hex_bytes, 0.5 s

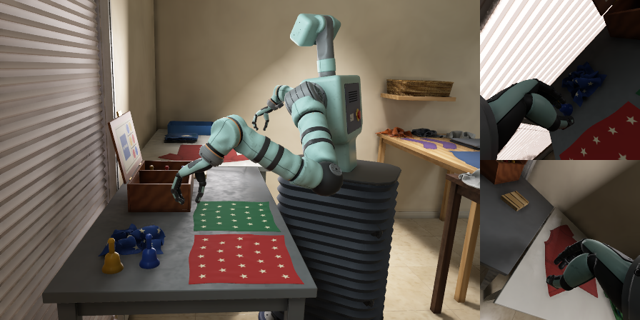R 112 290 1878, 0 100 0, -99 0 15, 23, tips 13 21 105, 18 57 105, 4 57 106. L -118 329 919, 0 100 0, 100 0 10, 26, tips 13 -20 105, 18 -58 105, 4 -58 105. Base. Camera 478, 1 24 97, 100 -3 0

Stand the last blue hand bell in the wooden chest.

800800800800800800B608008008008008008008008008006775668927FD801982ACF800800800800800800800800800800800800
